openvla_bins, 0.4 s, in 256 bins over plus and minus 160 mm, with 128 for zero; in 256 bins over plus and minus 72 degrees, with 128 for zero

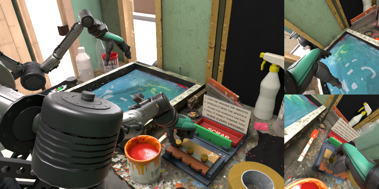R 119 156 743, 6 86 50, 78 -35 51, 7, tips 15 32 124, 15 63 125, 7 44 64, -10 41 57, -21 41 52. L -107 -155 988, 7 86 51, -81 35 -48, 96, tips 15 12 123, 21 -106 124, 4 -106 125, -13 -107 122, -28 -104 102. Base. Camera 597, -7 -86 -51

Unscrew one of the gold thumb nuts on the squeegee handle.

128 129 129 126 90 106 0 128 128 128 128 128 128 128 129 128 128 130 127 128 129 128 128 128 128 128 128 128 255 128 128 128 128 128 128 128 128 128 128 128 128 128 128 128 128 128 128
